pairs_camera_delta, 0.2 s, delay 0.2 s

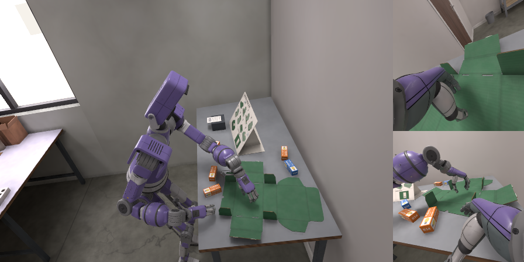R 27 428 1430, 16 15 98, 98 -11 -14, 96, tips 15 -20 118, 21 114 120, 4 114 120, -12 115 117. L 288 372 1439, 23 77 60, -52 -43 74, 48, tips 15 -15 124, 21 -79 125, 4 -79 125, -12 -80 122. Base. Camera 1226, -17 -80 -58

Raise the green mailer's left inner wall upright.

R: position x=-5 y=-67 z=-53 rotation rx=-3.0 ry=-0.2 rz=-0.5 thumb thumb_x=+0 thumb_y=+0 thumb_z=+0 index index_x=+0 index_y=+0 index_z=+0 middle middle_x=+0 middle_y=+0 middle_z=+0 ring ring_x=+0 ring_y=+0 ring_z=+0 | L: position x=-13 y=-63 z=-28 rotation rx=+0.2 ry=+1.4 rz=+0.8 grip=+1 thumb thumb_x=+0 thumb_y=+0 thumb_z=+0 index index_x=+0 index_y=+0 index_z=+0 middle middle_x=+0 middle_y=+0 middle_z=+0 ring ring_x=+0 ring_y=+0 ring_z=+0 | base forward=+0 left=+0 turn_left=+0.0
